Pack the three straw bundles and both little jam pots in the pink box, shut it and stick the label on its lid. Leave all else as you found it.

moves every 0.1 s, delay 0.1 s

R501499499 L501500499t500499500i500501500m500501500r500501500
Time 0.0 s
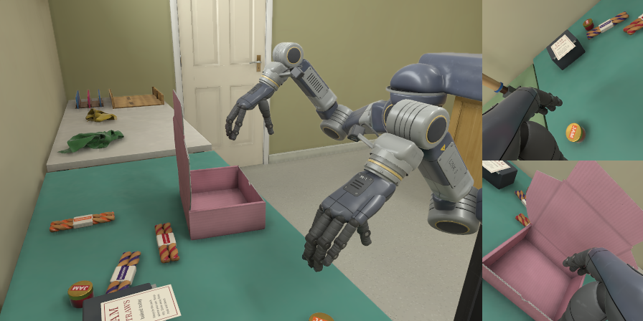C521 R507566481500600500408500462096t515488623i521606624m504606625r487607622l472604602e579568518 L539585372500600500592500538096t515512623i521394624m504394625r487393622l472396602e611587409

L497508499499503501500t500491501i500509501m500509500r500509500l500507504
L491520499496508503500i500510501m500512500r500512500l500509505
L488527497494512505500t500492501m500511500r500511500l501509504
L489529494494513508500t500494500i500505500m500505500r500505500l501504502
R502499500 L494527489495514510500t500494501i500503500m500501500r500502500
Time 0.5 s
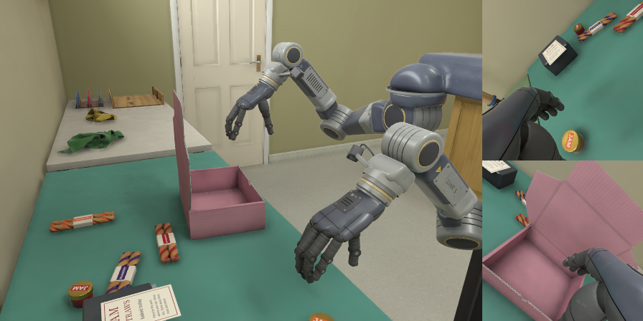C521 R506566481500600500408500462096t515488623i521606624m504606625r487607622l472604602e578568518 L535594371494600494597507525082t515502624i521405625m504406625r488406622l472406607e614594405

L499523484496515509500t500486501i500507501m500502500
L502518479496516507500t499500500i500501500m500501500
L503514476497516505500t500503499e506517478
L504508475497517504500e497510482
L505502474497517502500
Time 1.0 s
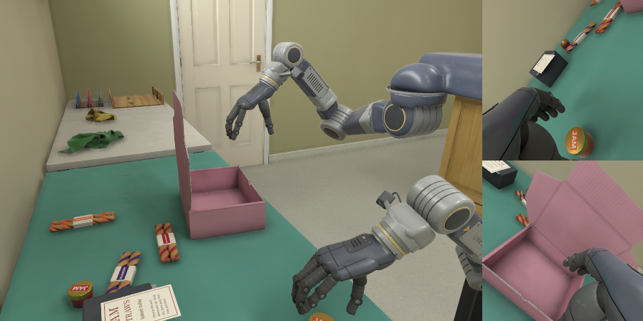C521 R507566481500600500408500462096t515488623i521606624m504606625r487607622l472604602e579568518 L533605361478597490598521494074t515497625i521409625m504408625r488407622l473406607e622608391

L503495477496517499500
L500486482494516497500
L497481496492513494500
L494479514490509491500
L494489523491505491500
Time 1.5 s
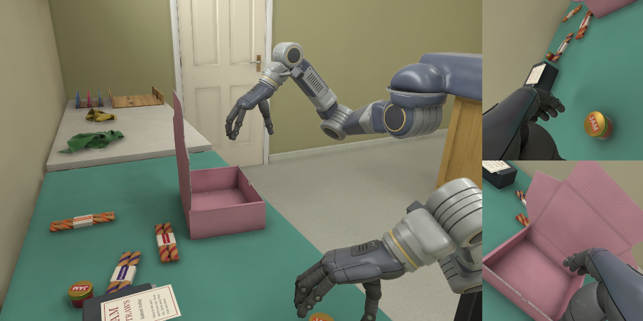C521 R507566481500600500408500462096t515488623i521606624m504606625r487607622l472604602e579568518 L533599353481597485593512465076t515498624i521408625m504408625r488407622l473406607e608605386

L496506522493502493500
L499512514496501496500
L500506505
L501501501500500500500
hold
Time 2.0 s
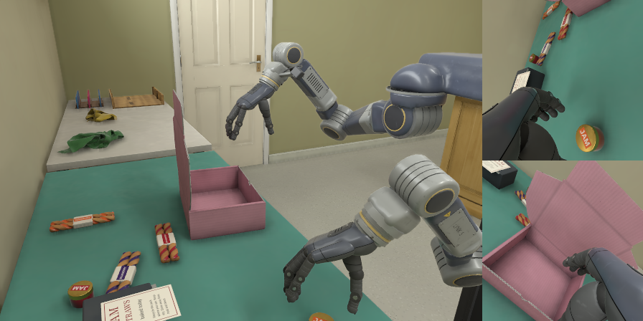C521 R507566481500600500408500462096t515488623i521606624m504606625r487607622l472604602e579568518 L531601361490597476592500461076t515498624i521408625m504408625r488407622l473406607e606603388

L501499499
L501499499
hold
L502499499
hold
L501499499
L501499499
hold
L501502499t500494500i500505500m500505500r500505500l500504502
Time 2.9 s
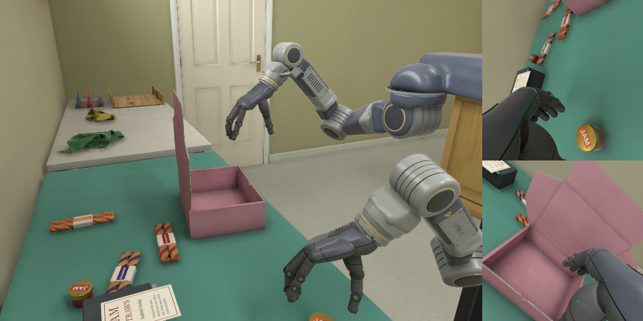C521 R507566481500600500408500462096t515488623i521606624m504606625r487607622l472604602e579568518 L532600361490597476592500461076t515498624i521408625m504408625r488407622l473406607e606603388

L502511500e508504500
L502520501t500494500i500505500m500505500r500505500
L502522500t500495500i500505500m500505500r500505500l500506501
L501521500t500495500i500505500m500505500r500505500
L501517500t500495500i500505500m500505500r500505500l500505500
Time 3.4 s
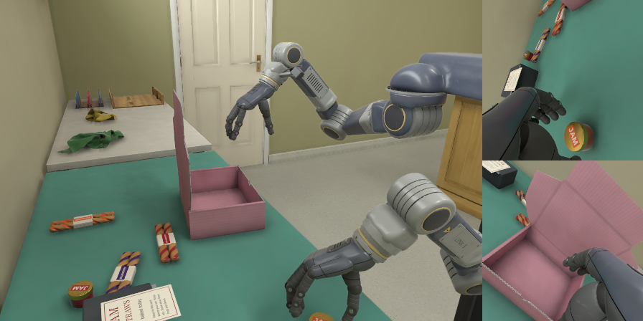C521 R507566481500600500408500462096t515488623i521606624m504606625r487607622l472604602e579568518 L532609361490597476592500461060t515491624i521416625m504415625r488414622l473413609e611606386

L501512500t500496500i500505500m500505500r500505500l500504500
L501507500t500496500i500505500m500505500r500505500l500504500
L501504499t500496500i500505500m500505500r500505500l500504500
Lt500496500i500505500m500505500r500505500l500504500
Lt500496500i500505500m500505500r500505500l500504500
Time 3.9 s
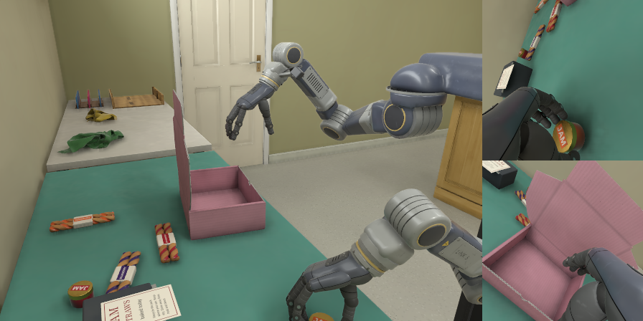C521 R507566481500600500408500462096t515488623i521606624m504606625r487607622l472604602e579568518 L532614361490597476592500461046t515484624i521424625m504423625r488422622l473420609e615610384

Lt500496500i500505500m500505500r500505500l500504500
Lt500496500i500505500m500505500r500505500l500504500
Lt500499500i500501500m500501500r500506500l500506500
Lt500496499i500501499l500506500
hold
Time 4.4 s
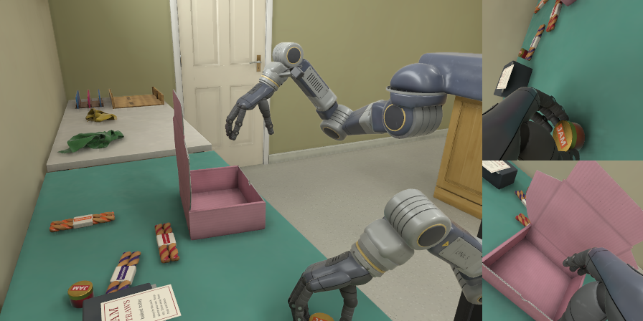C521 R507566481500600500408500462096t515488623i521606624m504606625r487607622l472604602e579568518 L532614361490597476592500461040t515483624i521428626m504427626r488431622l473428609e615610384

L501498500t500494499i500503499m500502499r500502500l500503500
L502493500t500495500i500503500m500503499
L502486499
L501478499
L501473500e481485511
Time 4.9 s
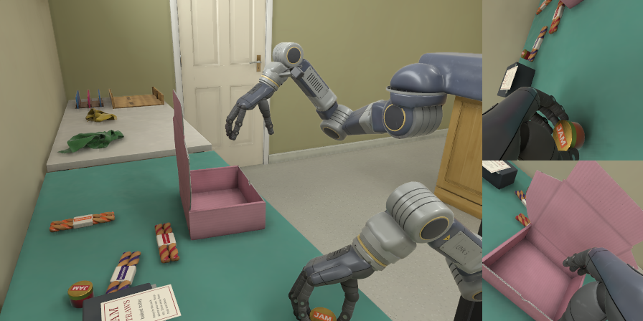C521 R507566481500600500408500462096t515488623i521606624m504606625r487607622l472604602e579568518 L532610361490597476592500461039t515481624i521428625m504427625r488433622l472432609e614608385

L501474500e483485511
L501480499
L501489499
hold
hold
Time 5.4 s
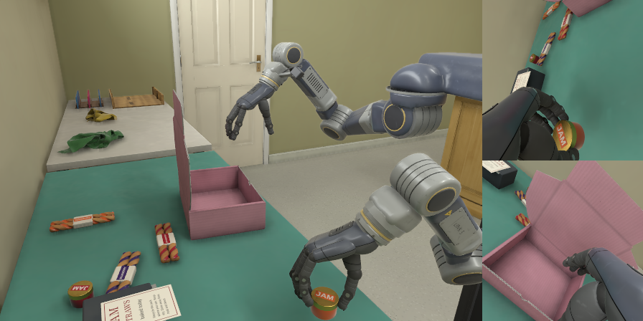C521 R507566481500600500408500462096t515488623i521606624m504606625r487607622l472604602e579568518 L532600361490597476592500461039t515481625i521428625m504427625r488433622l472432609e606602389

hold
hold
L502500500
hold
L501500500
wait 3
R501497499 L502497500
R501492499e500493500 L502492500e500492501
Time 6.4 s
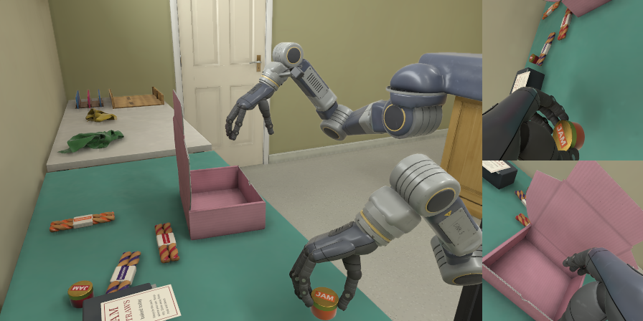C521 R507566481500600500408500462096t515488623i521606624m504606625r487607622l472604602e579568518 L532600361490597476592500461039t515481625i521428625m504427625r488433622l472432609e606603389

R502485499e500486500 L501485499e500485501
R502479500e500481500 L501479499e499480500
R502475500e498477500 L501475500e497477501
R501473499e498476500 L501474500e496476501
R501477499e499479500 L501478499e498479500
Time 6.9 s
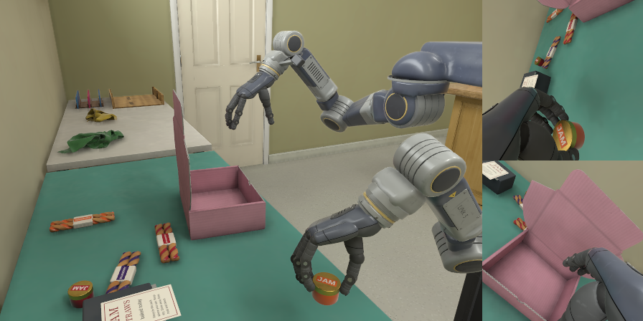C521 R507557481500600500408500462096t515488623i521606624m504606625r487607622l472604602e578559519 L532591361490597476592500461039t515481625i521428625m504427625r488433622l472432609e606594389

R501480499e500481500 L501480499e500480500
R501480500e500481500 L502480499e500480500
R502480500e500481500 L502480500e500480500
R502480499e500482500 L501481500e500481500
R501481499e500482500 L501481500e500481500
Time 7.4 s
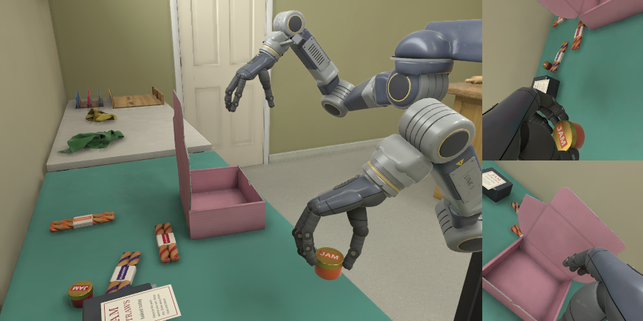C521 R507545481500600500408500462096t515488623i521606624m504606625r487607622l472604602e578548519 L532580361490597476592500461039t515481625i521428625m504427625r488433622l472432609e605583389

R501481499e500482500 L501481499e500481500
R502480500e500481500 L502480499e500480500
R502480500e500482500 L502480499e500480500
R502484499e501484499 L502484499e503483499
R501490499e502490499 L501491500e504488499
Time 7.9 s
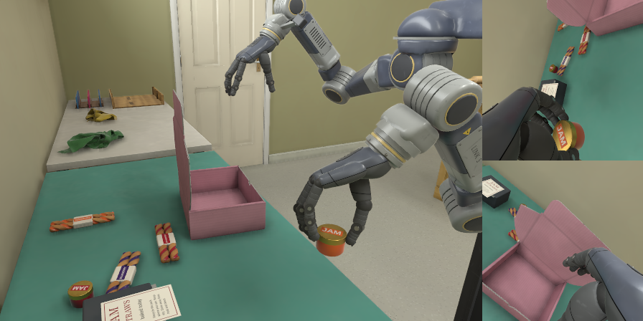C521 R507534481500600500408500462096t515488623i521606624m504606625r487607622l472604602e578537519 L532569361490597476592500461039t515481625i521428625m504427625r488433622l472432609e605572389

L501497500
hold
hold
hold
hold
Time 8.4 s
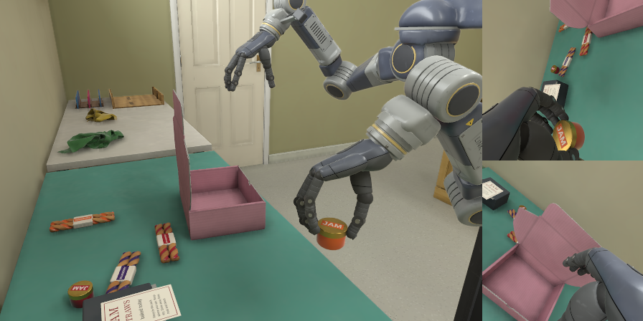C521 R506532481500600500408500462096t515488623i521606624m504606625r487607622l472604602e579534518 L532567361490597476592500461039t515481625i521428625m504427625r488433622l472432609e607569389

L502492512499502499500
R502499499 L502486525498505497500
L499485536497506495500
L496488543497505494500
L497499545498503496500
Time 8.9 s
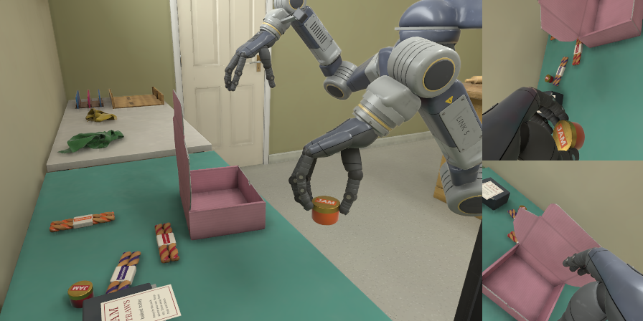C521 R507532481500600500408500462096t515488623i521606624m504606625r487607622l472604602e579534518 L531562373494596474589494455039t515481625i521428625m504427625r488433622l472432609e605566392

L501512543e517502511
L512521538501501501500
L523523533502503503500
L531522529503505504500
L537518526503507504500
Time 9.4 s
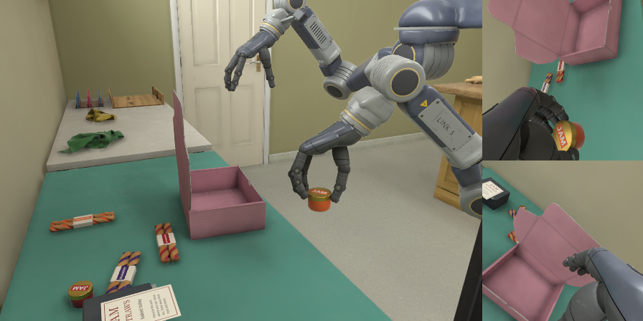C521 R507532481500600500408500462096t515488623i521606624m504606625r487607622l472604602e579534518 L536571395492596474587494450039t515481625i521428625m504427625r488433622l472432609e616569396

L541515523502507503500
L541513521502507502500
L535511518502506501500e520517471
L528508514501504501500e509513472
L517504507e503507485
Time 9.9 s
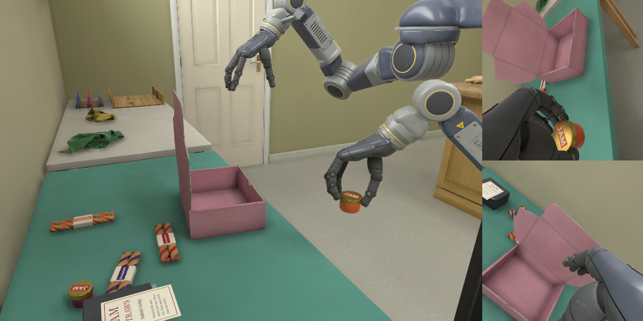C521 R507532481500600500408500462096t515488623i521606624m504606625r487607622l472604602e578534518 L556579408484597479580500440039t515481625i521428625m504427625r488433622l472432609e634582382

L506501502e500502497
hold
hold
hold
B505493494
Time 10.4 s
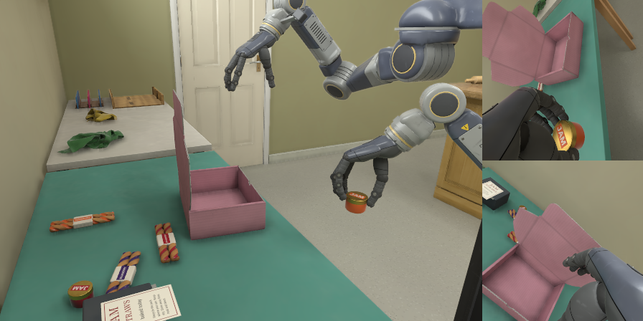C521 R506532481500600500408500462096t515488623i521606624m504606625r487607622l472604602e578534518 L559580410484597479579500439039t515481625i521428625m504427625r488433622l472432609e635584378

B513482484
B521470474
B527461466
B531455461
B532453459
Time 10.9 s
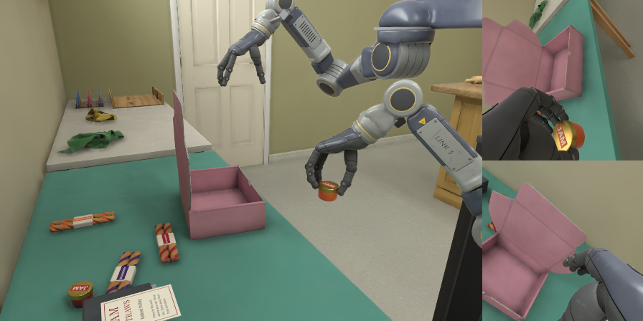C521 R499532502500600500405500470096t515488623i521606624m504606625r487607622l472604602e574534530 L544580426482597481574500432039t515481625i521428625m504427625r488433622l472432609e620583387

B530456461
L504498498500500500500 B526462466
B519471474
B512483484
B506494493
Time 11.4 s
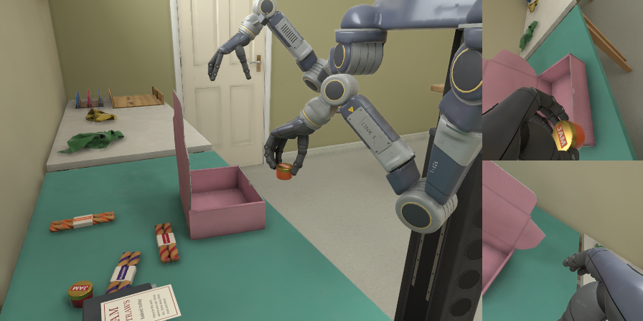C521 R491533535500600499402500483096t515488623i521606624m504606625r487607622l472604602e570534554 L526580454481597483565499424039t515481625i521428625m504427625r488433622l472432609e595583405

B509497493
B521492484
B535486473
B545481465
B551478461
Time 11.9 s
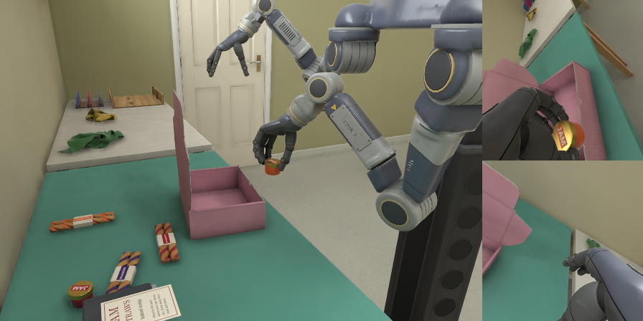C521 R487531544500600500401500489096t515488623i521606624m504606625r487607622l472604602e566534559 L517579460479597485559500419039t515481625i521428625m504427625r488433622l472432609e583583409

B552478460
B548480462
B541483467
B531487475
B518492485
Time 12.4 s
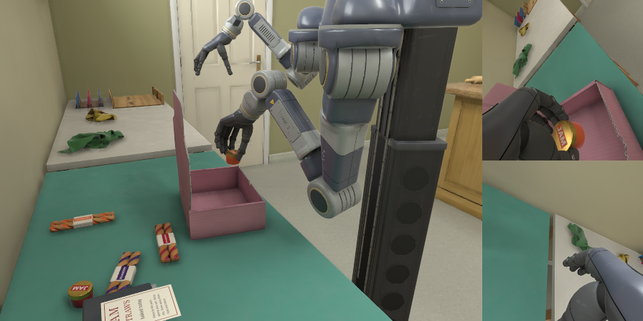C521 R474532568500600500400500503096t515488623i521606624m504606625r487607622l472604602e556534571 L492580481478597488547500412039t515481625i521428625m504427625r488433622l472432609e551583421

hold
hold
hold
hold
hold
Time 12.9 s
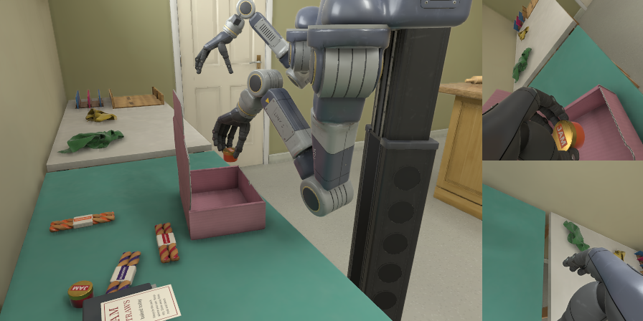C521 R475532570500600500400500505096t515488623i521606624m504606625r487607622l472604602e556534574 L492579483477597488546500411039t515481625i521428625m504427625r488433622l472432609e546584423

hold
hold
hold
L502499498
hold
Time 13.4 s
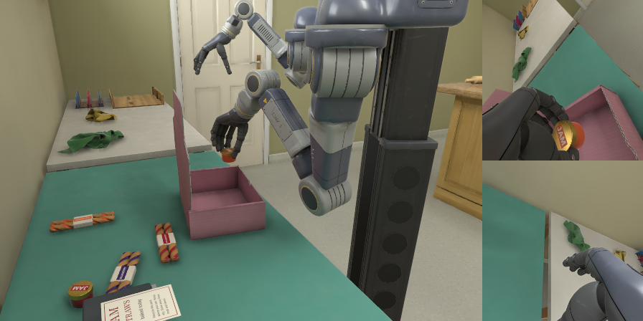C521 R474532571500600500400500505096t515488623i521606624m504606625r487607622l472604602e555534574 L491580484477597488546500411039t515481625i521428625m504427625r488433622l472432609e546583423

L500504500
L497518502500498500500e494505485
L496531502500497500500
L496538502501497500500
L497540502
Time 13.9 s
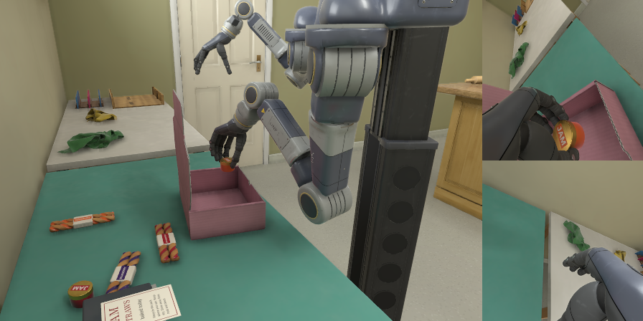C521 R474532571500600500400500505096t515488623i521606624m504606625r487607622l472604602e555534574 L489589485478597487549499413039t515481625i521428625m504427625r488433622l472432609e544585417

L499541501500499501500
L500538500
L500529499
L501520499501500500500
L501515499
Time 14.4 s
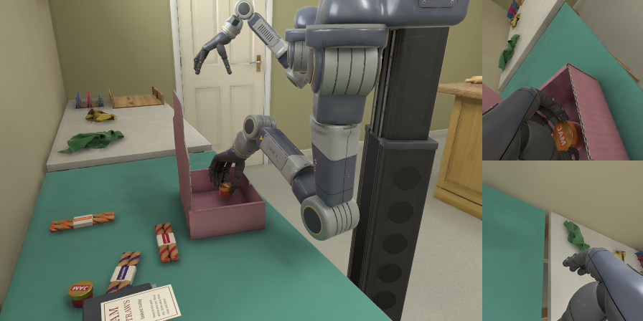C521 R474532571500600500400500505096t515488623i521606624m504606625r487607622l472604602e555534574 L488609485477596487550500413039t515481625i521428625m504427625r488433622l472432609e544588405

L501510499
L501504499
hold
hold
hold
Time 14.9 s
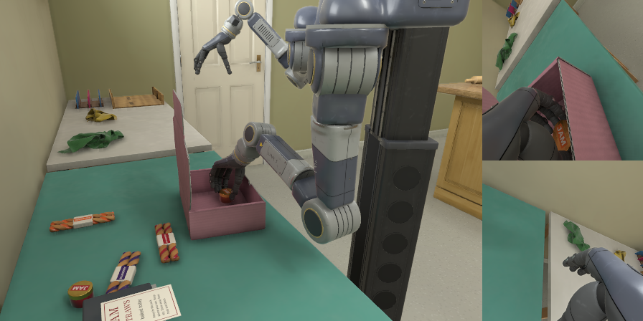C521 R474532571500600500400500505096t515488623i521606624m504606625r487607622l472604602e555534574 L488613485477597487550500413039t515481625i521428625m504427625r488433622l472432609e544588402

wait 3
Lt500497500i500502500m500501500
Lt500499500i500501500
Lt500501500i500499500m500499500r500499500l500499500
Lt500502500i500497500m500497500r500497500l500497500
Lt500504500i500496500m500496500r500496500l500496500
Lt500505500i500494500m500494500r500493500l500493500
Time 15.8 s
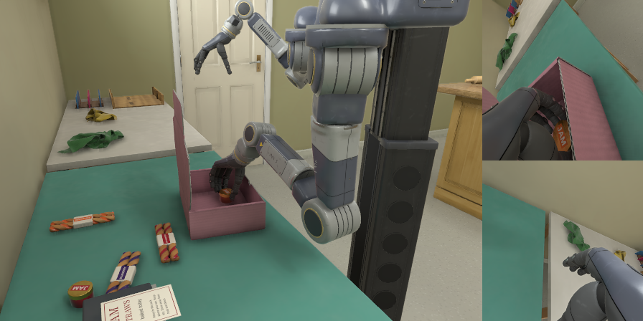C521 R474532571500600500400500505096t515488623i521606624m504606625r487607622l472604602e555534574 L488613485477597487550500413042t515483625i521426626m504426626r488432622l472431609e544588402

Lt500512500i500487500m500487500r500481500l500480499
Lt500513500i500485500m500485500r500482501l500481499
Lr500485500l501488498
Lr500493499l501496499
Li500498500r500496499l500497499
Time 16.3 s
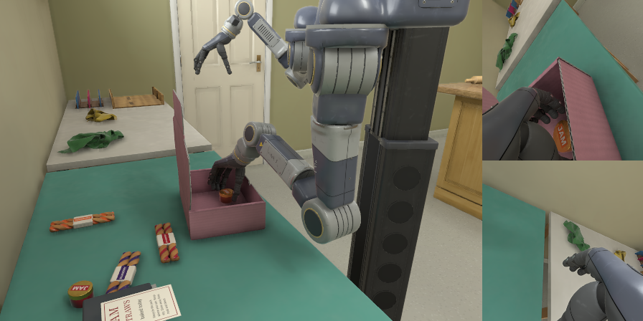C521 R474532571500600500400500505096t515488623i521606624m504606625r487607622l472604602e555534574 L488613485477597487550500413073t515497625i521409626m504409626r488411622l472409608e544588402

Le496501500
hold
L500499499e493500499
L501499500e492500498
Le493500498
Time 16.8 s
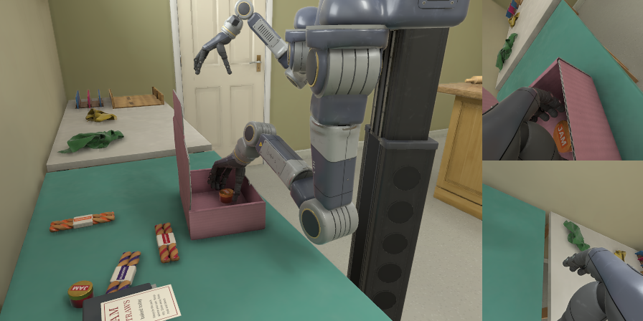C521 R474532571500600500400500505096t515488623i521606624m504606625r487607622l472604602e555534574 L488613485477597487550500413076t515499625i521408626m504408626r488407621l472406607e542588402

hold
Le494500499
hold
Le493499498
hold
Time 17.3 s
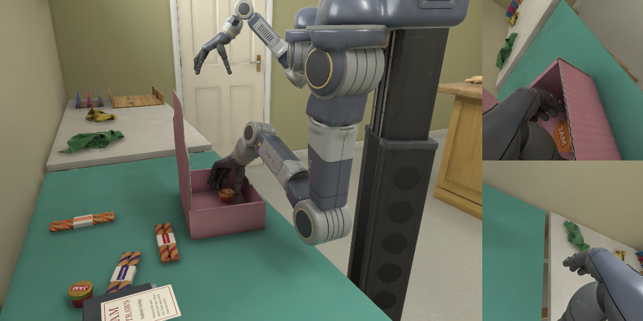C521 R474532571500600500400500505096t515488623i521606624m504606625r487607622l472604602e555534574 L488613485477597487550500414076t515499625i521408626m504408626r488407621l472406607e539588400

Le493500498
hold
Le491499498
hold
Le490499497
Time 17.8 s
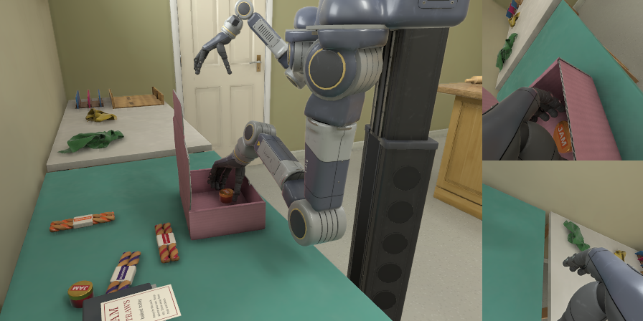C521 R474532571500600500400500505096t515488623i521606624m504606625r487607622l472604602e555534574 L488613486477597487550500413076t515499625i521408626m504408626r488407621l472406607e535588399

hold
Le488499497
Le484498496
Le484497496
Le483496496
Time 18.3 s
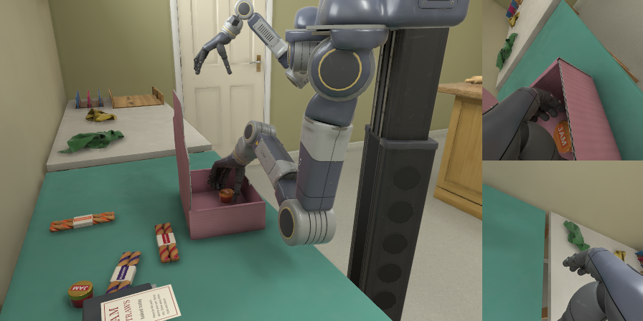C521 R474532571500600500400500505096t515488623i521606624m504606625r487607622l472604602e555534574 L488613485477597487550500413076t515499625i521408626m504408626r488407621l472406607e530587397

Le479496496
Le476494495
L501498499e472492495
L500486499e472490500
L501469499e474490507
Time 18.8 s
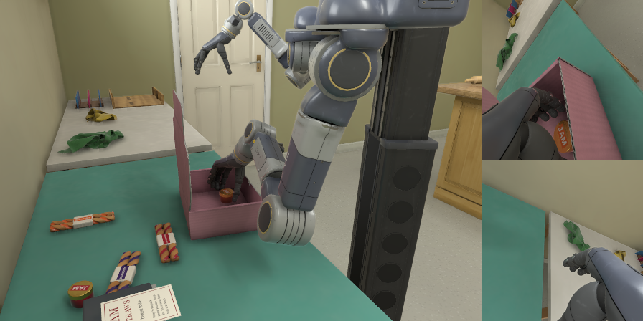C521 R474532571500600500400500505096t515488623i521606624m504606625r487607622l472604602e555534574 L488613485477597487550500413076t515499625i521408626m504408626r488407621l472406607e518585394

L502459494500503500500e480492506
L502458487501507500500e487495499
L502467477502511501500e496497483
L503480468502515501500e512502469
L503489466502516500500e525505466
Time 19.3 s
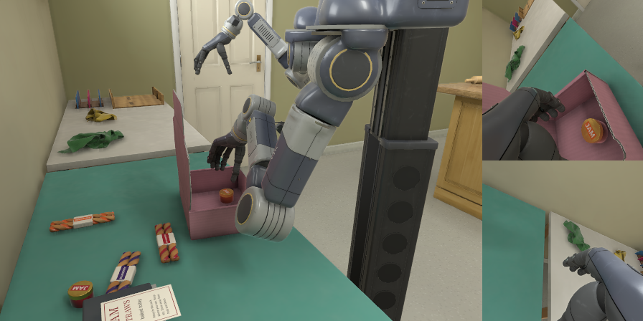C521 R474532571500600500400500505096t515488623i521606624m504606625r487607622l472604602e555534574 L489594480475597491541502409076t515499625i521408626m504408626r488407621l472406607e510581391

L503493469502515500500
L502494470502514501500e528502472
L501494469502513501500e519497467
L500494466503514500500e508487458
L500494461503515500500
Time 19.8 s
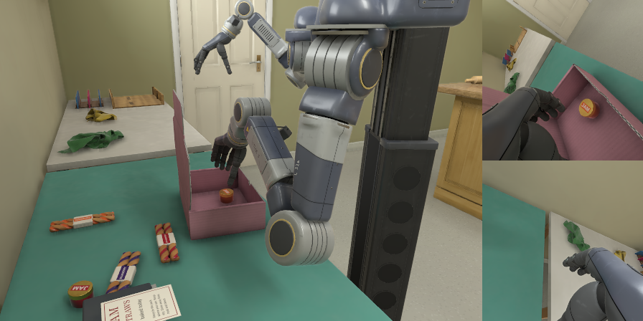C521 R474532571500600500400500505096t515488623i521606624m504606625r487607622l472604602e555534574 L490589464473596503513507401076t515499625i521408626m504408626r488407621l472406607e524582373

L500494454503516500500
L500493449503516499500e518465444
L499492446503515499500e527466453
L497490445503513499500e532469464
L495489445503510499500e532475475
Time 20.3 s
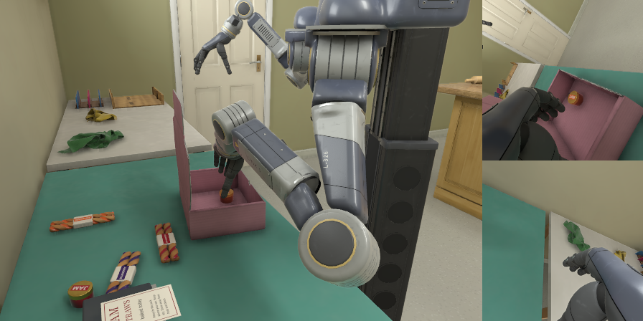C521 R474532570500600500400500505096t515488623i521606624m504606625r487607622l472604602e555534574 L491585439476596517483513402076t515499625i521408626m504408626r488407621l472406607e533566344

L494488446503506499500
L492487446503502499500
L489487446502498499500
L487487447501495499500
L483488449501492499500e514488494
